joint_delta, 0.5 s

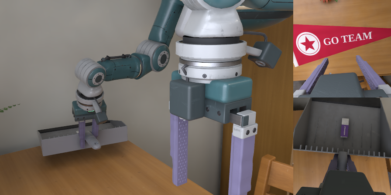R joints 19 4 -16 76 -11 -101 112, 322 -241 824, -6 -36 -93, -98 17 0, 22. L joints 64 48 -64 76 72 -92 24, 397 295 973, 0 0 -100, 0 -100 0, 80. Torso joints 650. Camera 625 522 1174, -53 -80 -27, -83 55 -2

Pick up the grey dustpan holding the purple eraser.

R288565431792480464425478
